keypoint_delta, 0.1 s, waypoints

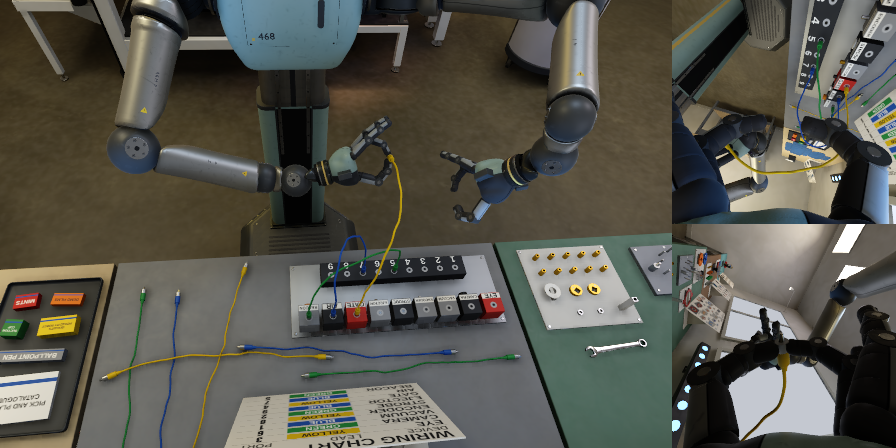R 165 697 674, 95 -25 17, -30 -84 45, 6, tips 0 -14 128, 23 79 145, 0 9 131, -23 81 144. L 299 712 560, -50 84 19, 5 25 -97, 32, tips 0 25 129, 23 -102 129, 0 -24 130, -23 -102 129. Base. Camera 1049, 4 83 56, 100 -5 0

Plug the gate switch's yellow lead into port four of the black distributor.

R528553506492479515492496518t500516488i500500500m500475481r500500500 L510524567499501523506488529t500500500i500500500m500500500r500500500 B500500500
